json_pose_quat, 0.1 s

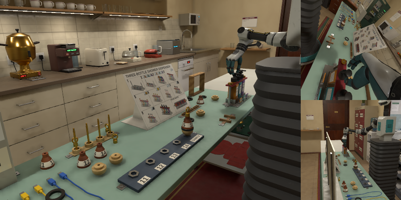R 409 -510 202, 0 0 -100, 36 93 0, 35, tips 15 20 125, 24 71 126, 7 70 126, -10 41 60, -22 40 54. Base. Camera -51 891 459, 61 -74 -29, -78 -63 -3
{"arm": {"position": [0.409, -0.510, 0.202], "rotation": [0.000, 0.182, 0.983, 0.002], "gripper": 0.035, "thumb": [0.015, 0.020, 0.125], "index": [0.024, 0.071, 0.126], "middle": [0.007, 0.070, 0.126], "ring": [-0.010, 0.041, 0.060], "little": [-0.022, 0.040, 0.054]}, "base": [0.000, 0.000, 0.000]}

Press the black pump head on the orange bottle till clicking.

{"arm": {"position": [0.409, -0.511, 0.202], "gripper": 0.034, "thumb": [0.015, 0.022, 0.125], "index": [0.024, 0.073, 0.126], "middle": [0.007, 0.072, 0.126], "ring": [-0.010, 0.041, 0.064], "little": [-0.022, 0.040, 0.056]}}
